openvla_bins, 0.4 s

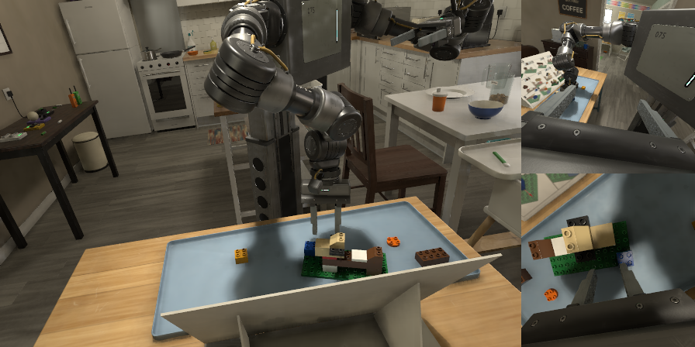R 158 135 787, 6 97 24, -98 1 22, 42. L 411 -368 906, -91 40 -9, -24 -37 90, 110. Camera 568, -10 -88 -46

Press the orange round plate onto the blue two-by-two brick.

201 113 126 153 109 114 96 128 128 128 128 128 128 255
